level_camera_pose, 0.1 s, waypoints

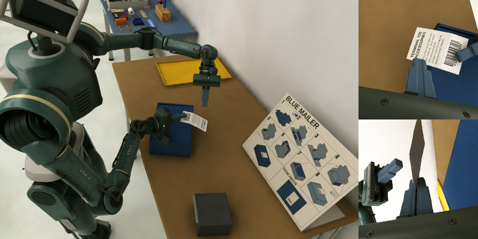R 50 769 904, 84 10 54, -8 100 -5, 0. L 138 730 943, -4 82 -57, -100 0 6, 0. Base. Camera 1763, 3 66 75, 100 -4 0
R513692476584510554492600495000 L534682486496582443400500506000 B500500500

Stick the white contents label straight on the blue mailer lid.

R512692476584510554492600495000 L534683485496582443400500506000 B499501500
